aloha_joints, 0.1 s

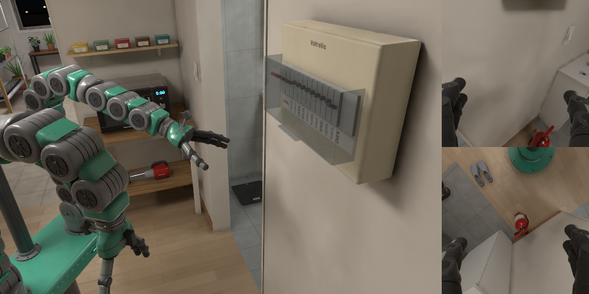R joints 1 6 -1 15 1 34 -91, 559 -214 1161, 0 0 -100, 0 100 0, 126, tips 0 -75 146, 12 74 147, -12 74 147. L joints -5 -3 0 29 6 2 85, 651 160 1280, 92 -8 -38, -9 -100 0, 126, tips 0 75 145, 12 -74 147, -12 -74 147. Camera 944 -634 1738, -29 84 -46, 95 30 -5
[-0.086, -0.056, -0.008, 0.511, 0.111, 0.031, 1.476, 1.00, 0.000, 0.075, 0.145, 0.012, -0.074, 0.147, -0.012, -0.074, 0.147, 0.022, 0.103, -0.013, 0.269, 0.026, 0.586, -1.580, 1.00, 0.000, -0.075, 0.146, 0.012, 0.074, 0.147, -0.012, 0.074, 0.147]

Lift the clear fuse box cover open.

[-0.106, -0.057, 0.020, 0.541, 0.087, -0.067, 1.447, 1.00, 0.000, 0.075, 0.145, 0.012, -0.074, 0.147, -0.012, -0.074, 0.147, 0.022, 0.103, -0.013, 0.269, 0.026, 0.586, -1.580, 1.00, 0.000, -0.075, 0.146, 0.012, 0.074, 0.147, -0.012, 0.074, 0.147]
